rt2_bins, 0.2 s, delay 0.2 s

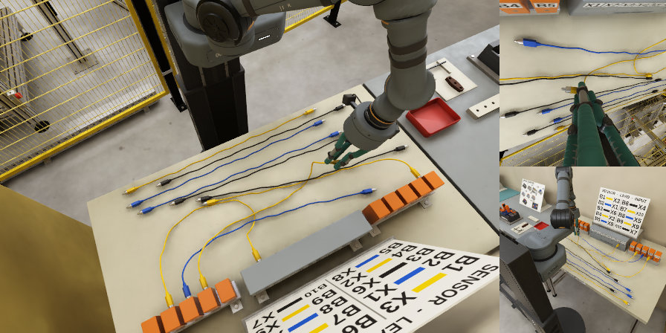R 493 157 980, -9 -23 -97, 60 -79 13, 19. Base. Camera 730 -199 1683, -42 17 -89, 44 90 -4

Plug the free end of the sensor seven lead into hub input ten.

0 133 92 129 127 127 99 236 128 128 128
